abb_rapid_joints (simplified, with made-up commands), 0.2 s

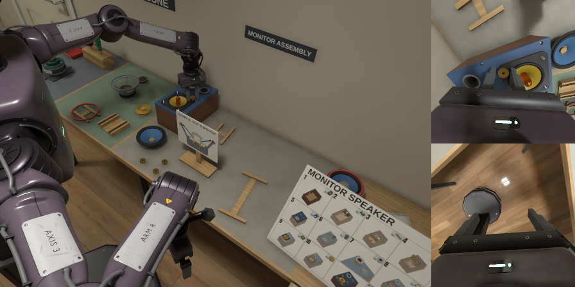R joints 101 84 -121 133 -74 -13 137, 302 -312 192, 0 0 -100, 0 -100 0, 110. L joints 90 22 -137 39 -56 35 -152, 637 349 151, 0 0 -100, -100 -1 0, 32. Torso joints 876. Base. Camera 213 -673 979, 33 62 -71, 89 -45 2
T_ROB_R: MoveAbsJ [100.7,83.9,-120.7,132.9,-74.2,-12.8,136.9], v10, fine, tool0;
T_ROB_R: g_MoveTo 110.0;
T_ROB_L: MoveAbsJ [90.3,22.3,-137.3,39.2,-55.6,34.8,-151.6], v10, fine, tool0;
T_ROB_L: g_MoveTo 32.1;
Set_torso [875.8];
Set_base [0.0,0.0,0.0];

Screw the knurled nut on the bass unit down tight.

T_ROB_L: MoveAbsJ [87.4,22.3,-129.5,34.4,-62.0,30.7,-130.1], v200, fine, tool0;
